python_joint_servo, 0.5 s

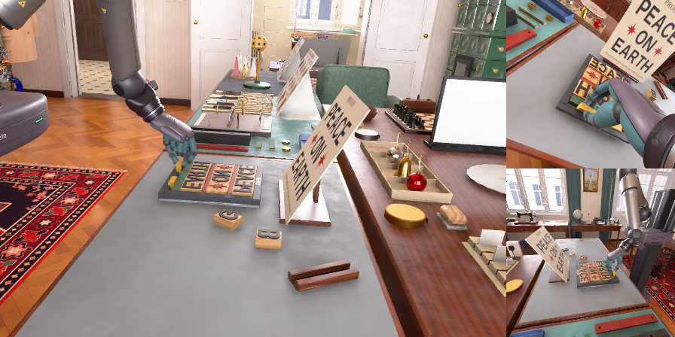R joints -23 51 31 118 62 -46 -28, 399 307 50, 0 13 -99, 100 -1 0, 9, tips 15 36 124, 24 60 125, 6 60 125, -10 42 56, -22 42 51. Torso joints 728. Base. Camera 624 -710 434, -3 93 -36, 100 5 5
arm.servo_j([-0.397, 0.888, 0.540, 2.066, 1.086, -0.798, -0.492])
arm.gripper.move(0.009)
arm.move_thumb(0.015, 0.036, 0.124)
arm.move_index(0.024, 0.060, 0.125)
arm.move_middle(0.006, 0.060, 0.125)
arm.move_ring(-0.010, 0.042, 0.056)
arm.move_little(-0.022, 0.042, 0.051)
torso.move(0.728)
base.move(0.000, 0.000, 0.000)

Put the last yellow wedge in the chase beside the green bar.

arm.servo_j([-0.469, 0.911, 0.514, 1.997, 1.247, -0.841, -0.657])
arm.gripper.move(0.000)
arm.move_thumb(0.015, 0.046, 0.121)
arm.move_index(0.023, 0.054, 0.123)
arm.move_middle(0.006, 0.054, 0.122)
arm.move_ring(-0.010, 0.043, 0.056)
arm.move_little(-0.021, 0.041, 0.052)
